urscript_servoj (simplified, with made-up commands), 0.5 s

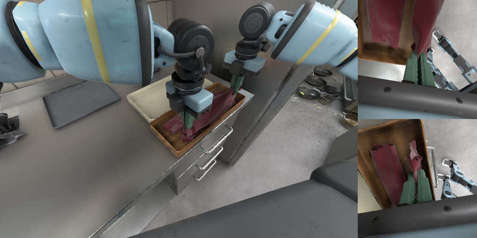R joints 129 51 -89 90 97 -100 -78, 544 -322 106, -4 -2 -100, -88 -47 5, 4. L joints 141 -3 -100 84 -64 80 20, 427 -103 106, -5 -3 -100, -89 -45 6, 3. Torso joints 379. Base. Head -14 49. Camera 200 -20 399, 64 -16 -75, -25 -97 0
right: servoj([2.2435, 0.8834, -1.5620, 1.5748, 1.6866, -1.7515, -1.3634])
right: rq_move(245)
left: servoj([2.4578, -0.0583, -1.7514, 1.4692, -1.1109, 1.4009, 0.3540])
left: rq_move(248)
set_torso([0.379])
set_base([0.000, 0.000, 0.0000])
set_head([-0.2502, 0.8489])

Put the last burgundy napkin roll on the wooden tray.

right: servoj([2.2112, 0.8126, -1.5933, 1.4842, 1.6650, -1.6929, -1.3839])
right: rq_move(255)
left: servoj([2.4091, -0.0371, -1.7884, 1.4376, -1.1498, 1.3821, 0.2960])
left: rq_move(255)
set_base([0.000, 0.000, -0.0001])
set_head([-0.2478, 0.8494])
